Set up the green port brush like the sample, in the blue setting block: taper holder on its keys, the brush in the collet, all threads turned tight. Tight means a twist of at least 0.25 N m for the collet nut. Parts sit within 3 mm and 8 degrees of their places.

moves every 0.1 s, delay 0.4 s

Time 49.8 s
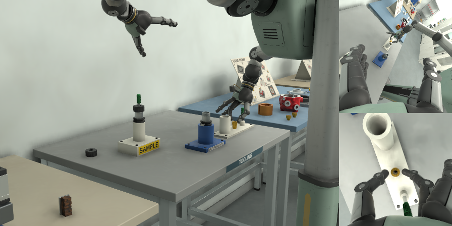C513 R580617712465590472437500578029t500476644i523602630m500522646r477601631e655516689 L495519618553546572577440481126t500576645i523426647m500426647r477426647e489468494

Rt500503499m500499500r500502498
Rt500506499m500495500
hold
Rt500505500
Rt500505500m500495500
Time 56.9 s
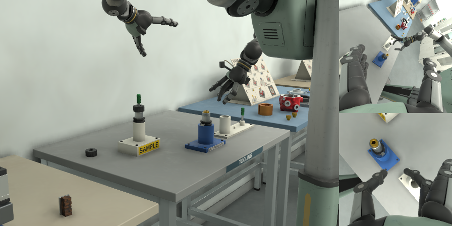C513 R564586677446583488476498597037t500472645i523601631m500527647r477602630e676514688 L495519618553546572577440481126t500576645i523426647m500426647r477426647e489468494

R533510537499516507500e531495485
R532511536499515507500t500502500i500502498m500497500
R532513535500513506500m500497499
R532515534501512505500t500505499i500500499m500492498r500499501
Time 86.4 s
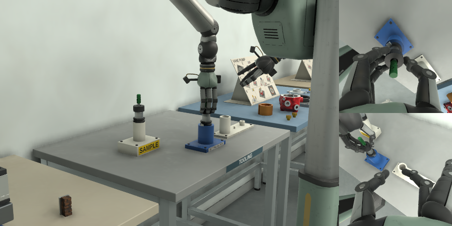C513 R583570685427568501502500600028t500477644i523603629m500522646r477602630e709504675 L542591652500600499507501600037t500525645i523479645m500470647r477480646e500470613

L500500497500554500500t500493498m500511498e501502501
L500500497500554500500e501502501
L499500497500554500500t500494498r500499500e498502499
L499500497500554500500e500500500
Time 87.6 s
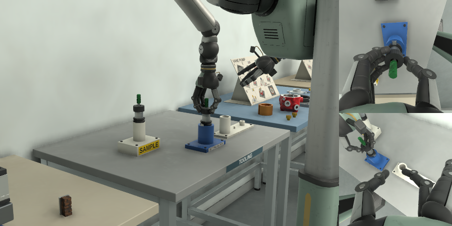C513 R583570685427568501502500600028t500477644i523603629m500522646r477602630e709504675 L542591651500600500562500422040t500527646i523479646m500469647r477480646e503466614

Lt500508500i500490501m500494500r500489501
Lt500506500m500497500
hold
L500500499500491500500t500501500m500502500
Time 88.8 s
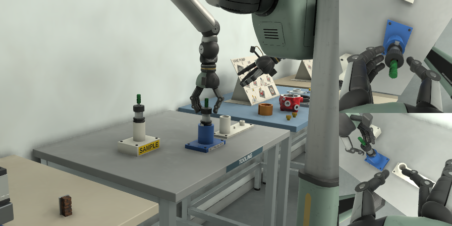C513 R583570685427568501502500600028t500477644i523603629m500522646r477602630e709504675 L542591651500600500598500479052t500535645i523467647m500466647r477467647e499472612

L500499498500445500500
L499500499500445500500
L499500499501445500500
L500499499501446500500e496511497
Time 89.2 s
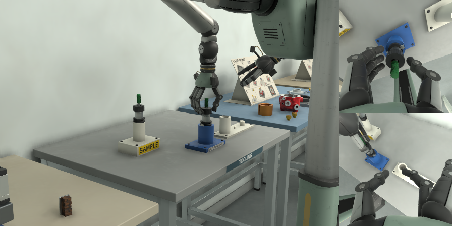C513 R583570685426568501502500600028t500477644i523603629m500522646r477602630e709504675 L542591651500600500581500559051t500535645i523467647m500466647r477467647e496478610

L500499498500446499500
L499499498500446499500
L499500498500445500500
L499500499500445501500e499511498
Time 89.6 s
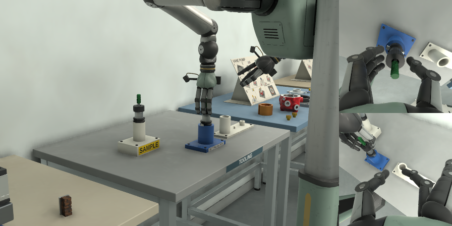C513 R583570685427568501502500600028t500477644i523603629m500522646r477602630e709504675 L542591652500600500510500599051t500535645i523467647m500466647r477467647e493484608

L499500498500446500500e501502501
L500499498501446500500e500498500
L500499498501446500500
L499499498500445500500e500499500
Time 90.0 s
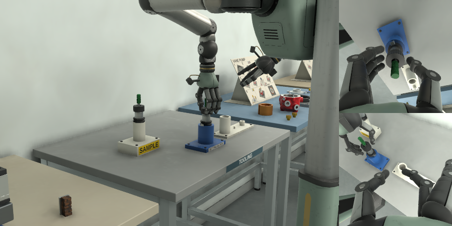C513 R583570685427568501502500600028t500477644i523603629m500522646r477602630e709504675 L542591652500600500433500574051t500535645i523467647m500466647r477467647e492490607

L499500498500446500500e501498501
L500499499501446500500t500497500i500503500m500503500r500503500e500501500
L500500498500444499500t500495500i500505500m500506500r500505500e499499499
L499499497500444499500r500505500
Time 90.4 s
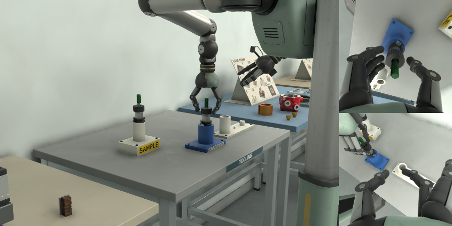C513 R583570685426568501502500600028t500477644i523603629m500522646r477602630e709504675 L542591651500600500400500500051t500535645i523467647m500466647r477467647e492490606

L499498497500445500500t500495500i500505500m500506499r500505500e499500499
L500500496500446500500t500495500i500505500m500501499r500505500e502496503
L501499497500445500500t500495500r500504500e501502501
L500499497500455500500t500497499i500501499m500504499r500501499
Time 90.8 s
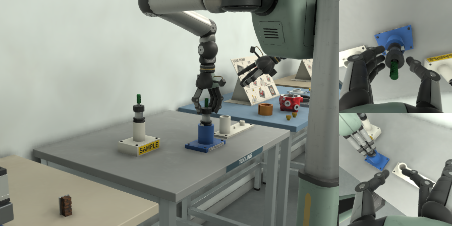C513 R583570685427568501502500600028t500477644i523603629m500522646r477602630e709504675 L541591651500600500433500426045t500533645i523470647m500470647r477470647e491490606

L499500498501477500500t500490497i500504499m500508499r500504499
L499500498500504500500t500484495i500507498m500512498r500507498
L499499498500531500500t500484494i500507498m500513497r500507498
L499499499500548500500t500485495i500507498m500516497r500507498e503490504
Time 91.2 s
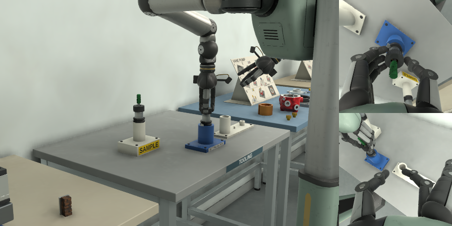C513 R583570685426568501502500600028t500477644i523603629m500522646r477602630e709504675 L542591651500600500508500400041t500528645i523475647m500469647r477475647e491491606

L499499500500554500500t500487496i500505499r500504499
L499499500500555500500t500489497r500502500e504485505
L499499500500555500500t500490498i500503500m500513498r500500501
L500499500500555500500t500491498i500501500m500512498r500499501e503494503
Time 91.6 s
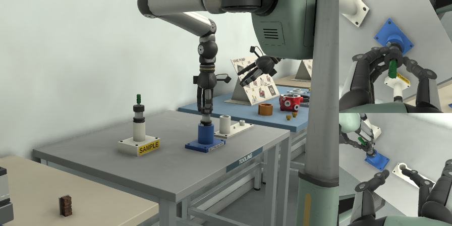C513 R583570685427568501502500600028t500477644i523603629m500522646r477602630e709504675 L541591650500600500489500401037t500524644i523479645m500469647r477481645e491489606

L500499500500555500500t500492498m500511498r500498501
L500500500500555500500t500494498i500499500m500510498
L500500500500554501500t500495499m500509499r500498501
L500499500500554501500t500497499r500498500e507486506
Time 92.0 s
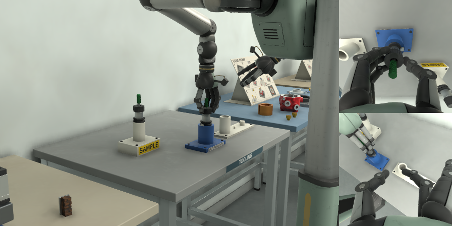C513 R583570685427568501502500600028t500477644i523603629m500522646r477602630e709505675 L541591651500600500419500442037t500524644i523479645m500469647r477482645e492484607

L500500499500554500500m500508498
L500500499500555500500i500499500m500508498
L501499500500555500500i500500501m500509498e510486507
L501499500500555500500t500494499i500501500
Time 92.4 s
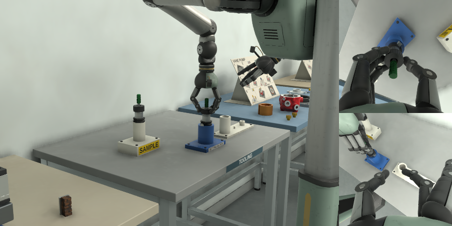C513 R583570685427568501502500600028t500477644i523603629m500522646r477602630e709505675 L541591652500600500402500521038t500525644i523478646m500469647r477480646e495479609

L501500499500555501500t500493498i500502500m500510498r500501500
L501499499500555501500
L501499498500555500500t500494499e505496503
L500500498500554500500t500495499m500509498
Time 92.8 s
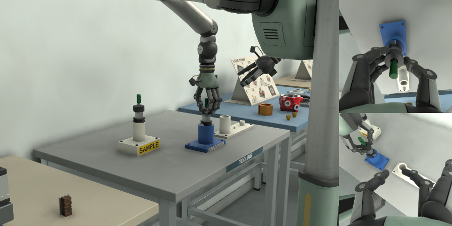C513 R583570685427568501502500600028t500477644i523603629m500522646r477602630e709504675 L542591652500600500450500586038t500526644i523478646m500470647r477479646e498474612

L500499498500555500500t500496499i500500499e503499502
L500499497500554500500r500499500e498503499
L500500497500554500500t500497499i500499500m500508498e498502499
L500500497500555500500t500496499m500509498e501502501
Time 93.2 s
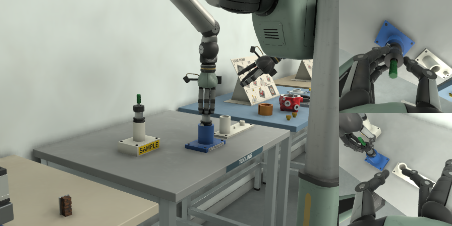C513 R583570685427568501502500600028t500477644i523603629m500522646r477602630e709504675 L542591652500600500530500595038t500525644i523479646m500470647r477480646e501470613

L500499497500555500500t500494498i500500501e501501501
L500499497500554500500t500492498i500502500m500510498r500501500e500501500
L499500497500554500500
L499499497500555500500t500495499i500501500m500506499
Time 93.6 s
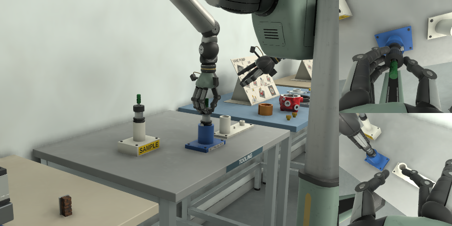C513 R583570685427568501502500600028t500477644i523603629m500522646r477602630e709504675 L542591652500600500591500542038t500526645i523479645m500470647r477479646e500470613

L498499497500555501500t500499500i500499500m500501500r500499500
L498500498500546500500t500501500i500498500m500499500
L499499498500525500500t500501500i500498500r500498500
Lt500501500i500498500m500499500r500498500
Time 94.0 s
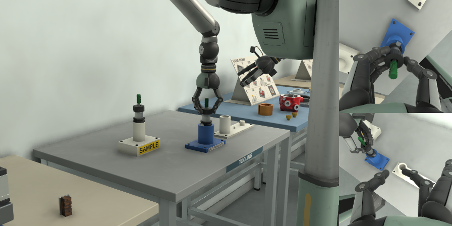C513 R583570685427568501502500600028t500477644i523603629m500522646r477602630e709504675 L542591651500600500592500461038t500526644i523479646m500470647r477480646e502468614

Lt500501500i500498500m500499500r500498500
Lt500505500i500495500m500496500r500495500
Lt500509500i500491501m500494500r500490501
Lt500507500i500491501m500496500
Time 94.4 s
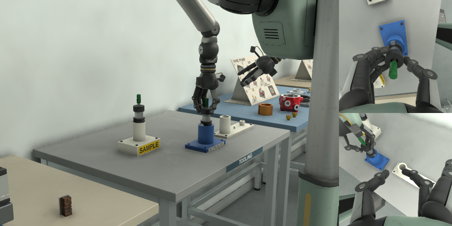C513 R583570685426568501502500600028t500477644i523603629m500522646r477602630e709504675 L542591651500600500559500419041t500527645i523478646m500468647r477478646e504465615

hold
L500500499500495500500m500501500r500497500
L500500500500474500500m500502500r500498500
L500499500500454500500m500503500
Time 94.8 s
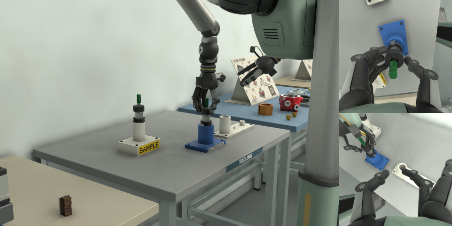C513 R583570685427568501502500600028t500477644i523603629m500522646r477602630e709504675 L542591651500600500559500420050t500532645i523472646m500464647r477472646e504465615

L499499499500447500500
L499499500501446500500
L499500500501446500500
L499500499500445500500
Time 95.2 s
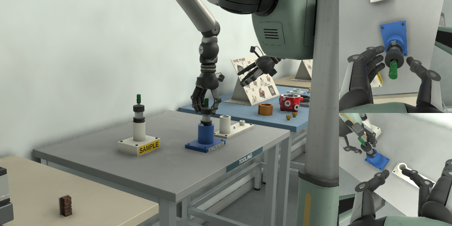C513 R583570685427568501502500600028t500477644i523603629m500522646r477602630e709504675 L542591651500600500579500438053t500535645i523467647m500465647r477467647e502468614

L500499499500445500500e494513497
L500499499501445500500
L499500499501445500500
L499500498500445500500
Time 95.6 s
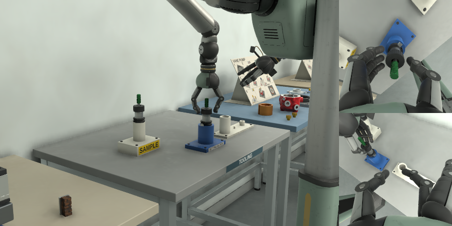C513 R583570685427568501502500600028t500477644i523603629m500522646r477602630e709504675 L542591651500600500600500506051t500535645i523467647m500466647r477467647e498473612

L499499498500446500500e496513497
L499499499501446500500
L499500499501445500500
L500500498500445500500e498511498
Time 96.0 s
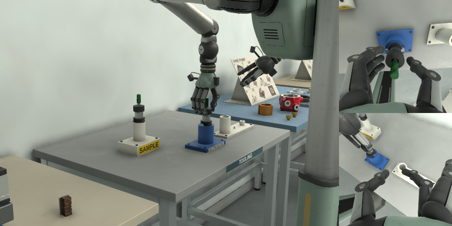C513 R583570685427568501502500600028t500477644i523603629m500522646r477602630e709505675 L542591652500600500562500578051t500535645i523467647m500466647r477467647e495479610

L500499498500445500500
L499499499501445500500
L499501498500446500500
L499499498500445500500e499500499
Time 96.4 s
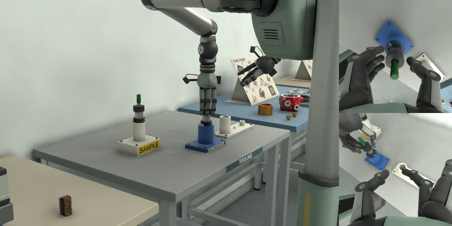C513 R583570685427568501502500600028t500477644i523603629m500522646r477602630e709504675 L542591652500600500474500596051t500535645i523467647m500466647r477467647e493486608

L500499498501445500500e501497502
Re499500501 L500499499501445500500e499500501
L499499498500445499500e500499500
L499499498500446499500t500498500i500503500m500503500r500502500
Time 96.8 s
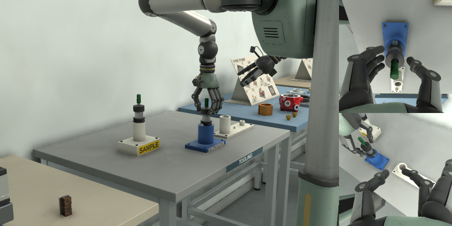C513 R583570685427568501502500600028t500477644i523603629m500522646r477602630e709504675 L542591652500600500411500545051t500535645i523467647m500466647r477467647e492490607

L499500497500445500500t500495500i500505500m500506500r500505500e500501500
L499499497500445500500i500505500e500498500
L500499498501446500500t500495500i500506500m500502500r500505500e501502501
L500500497500446500500t500495500i500505500m500500499r500505500e500499500
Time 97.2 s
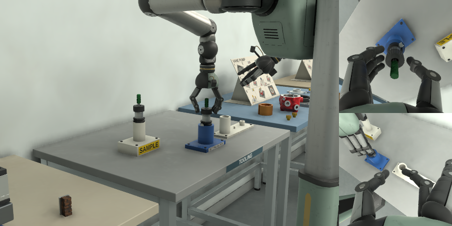C513 R583570685427568501502500600028t500477644i523603629m500522646r477602630e709504675 L541591651500600500407500464051t500535645i523467647m500466647r477467647e491490606

L501500497500445500500t500495500r500505500e501500501
L501499497501451500500t500499500i500501500m500503499r500501500
L500499497501473500500t500493498i500504499m500507499r500503499
L499499498500498500500t500486496i500508498m500511498r500506498
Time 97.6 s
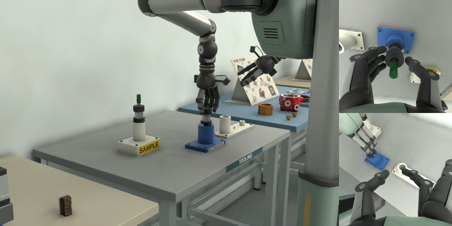C513 R583571685427568501502500600028t500477644i523603629m500522646r477602630e709504675 L541591651500600500464500407043t500531645i523473647m500470647r477472647e491490606

L499499498500526500500t500482494i500510497m500514498r500509498
L499499499500546500500t500485495i500507498m500514497r500507498e502489503
L498499500500553500500t500488497i500505499r500503500
L499499500499555500500t500490497i500504499m500513498
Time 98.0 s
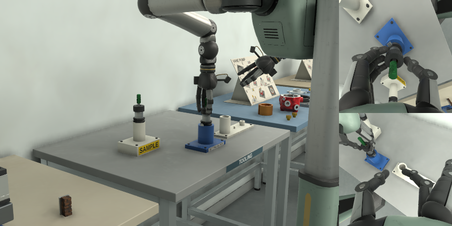C513 R583570685427568501502500600028t500477644i523603629m500522646r477602630e709504675 L542591651500600500518500402039t500526644i523477646m500469647r477476646e491491606

L499499500499554500500t500491497m500512498r500499500
L499499500500555500500t500493498i500502499m500510498r500498500
L499499500500555500500t500495499i500501500r500497501
L500499500500555500500t500496499m500509499
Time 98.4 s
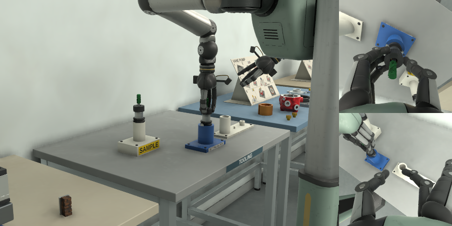C513 R583570685427568501502500600028t500477644i523603629m500522646r477602630e709504675 L541591651500600500453500412037t500524644i523480646m500469647r477482645e492487607

L500500500500555500500i500501500e507488506
L500500500500554500500i500501500
L500499500500555501500r500499500
L500499500500554501500t500496499m500508498e508486506
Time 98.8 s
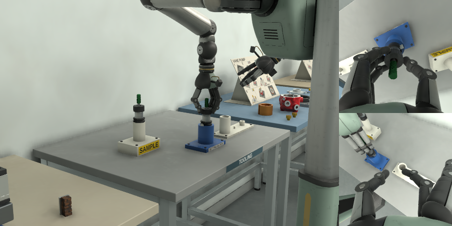C513 R583570685427568501502500600028t500477644i523603629m500522646r477602630e709504675 L541591651500600500403500476038t500525644i523479646m500469647r477480645e493483608

L501500500500555500500i500499500
L501499499500555500500t500497499e508486505
L501499499500555500500i500501500m500509498
L501499499500555500500t500496499
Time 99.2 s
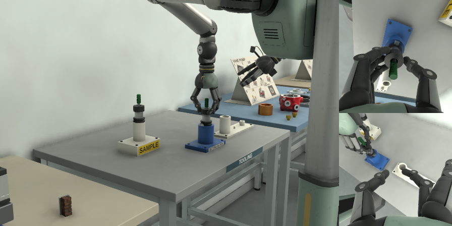C513 R583570685427568501502500600028t500477644i523603629m500522646r477602630e709504675 L541591652500600500417500555038t500525644i523479646m500470647r477479646e496477611

L501499499500554500500t500495499i500502500e503496502
L501499498500554500500t500494499r500501500
L501500498500555500500e501500501
L501500498500555500500e499503500
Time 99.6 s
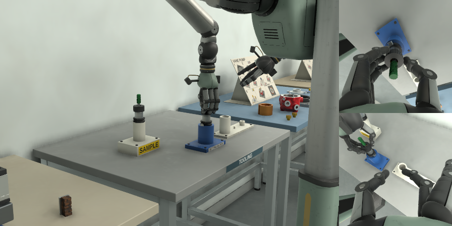C513 R583570685427568501502500600028t500477644i523603629m500522646r477602630e709504675 L542591652500600499485501599038t500526644i523479646m500470647r477478646e500471613

L500499497500555500500t500495499e500501500
L500499497500555500500t500496499m500508499r500499500e500501500
L500500497500554500500t500497499e500500500
L499500497500554500500m500507499e500501500
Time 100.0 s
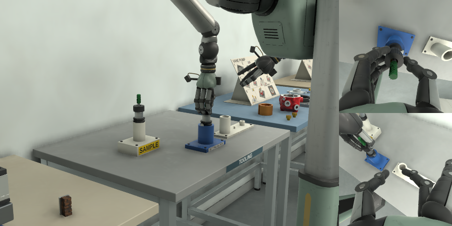C513 R583570685427568501502500600028t500477644i523603629m500522646r477602630e709504675 L542591652500600500554500584038t500525645i523480646m500470647r477479646e501470614

L499500497500555500500t500498500i500499500
L499500497500555500500m500505499
L499499497500555500500t500499500i500499500m500501500
L499499498500549500500t500499500m500499500
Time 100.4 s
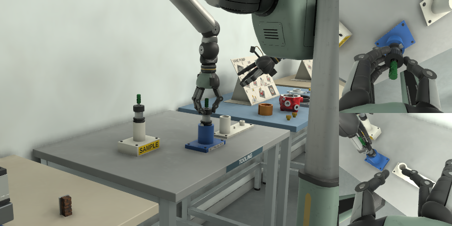C513 R583570685427568501502500600028t500477644i523603629m500522646r477602630e709504675 L543591651500600500600500506038t500526645i523480646m500470647r477478646e500470613

L499499498500529500500t500500499m500499500r500499500
L499500498500509500500t500501500i500499500m500499500
Li500498500m500499500r500498500
Lt500504500i500496500m500497500r500496500
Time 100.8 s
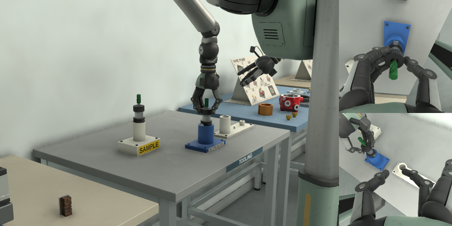C513 R583570685427568501502500600028t500477644i523603629m500522646r477602630e709504675 L542591651500600500572500431039t500527645i523479646m500470647r477478646e504465615

Lt500507500i500491500m500494500r500491500
Lt500507500i500489500r500491501
Lm500497500
Lm500500499r500496500
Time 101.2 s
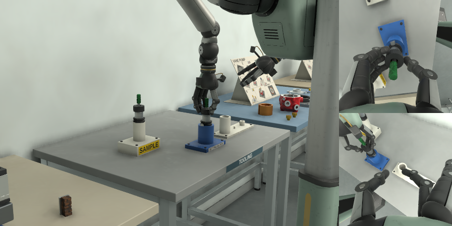C513 R583570685427568501502500600028t500477644i523603629m500522646r477602630e709504675 L542592651500600500559500420042t500528645i523478646m500468647r477477646e504465615

L500499499500484500500m500502499r500498500
L500499500500461500500m500503500
L500499500501449500500m500502500
L500499499501445500500
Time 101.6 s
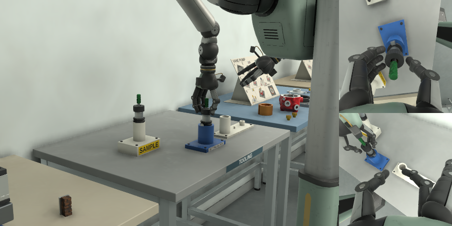C513 R583570685427568501502500600028t500477644i523603629m500522646r477602630e709504675 L542592651500600500560500420053t500534645i523468647m500463647r477468647e504465615

L500500499500445500500
L499500500500445500500e494513498
L499499499501445500500
L500499499501446500500
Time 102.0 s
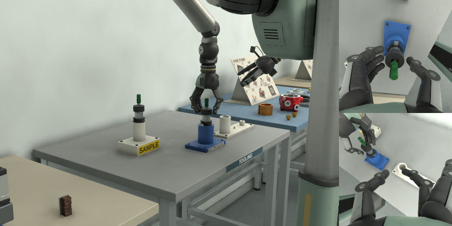C513 R583570685427568501502500600028t500477644i523603629m500522646r477602630e709504675 L542591651500600500594500467051t500535645i523466646m500466647r477467647e500470613

L499500499500446500500
L499500499500445500500
L499500499501445500500e494512496
L499499498501445500500
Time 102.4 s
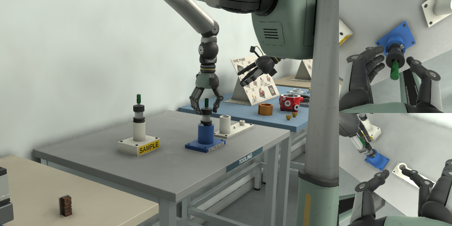C513 R583570685427568501502500600028t500477644i523603629m500522646r477602630e709504675 L542591651500600500588500548051t500535645i523466646m500466647r477467647e497477611

L500499498500446500500
L500499499500445500500
L499500498500446500500
L499500498501446500500e498511498
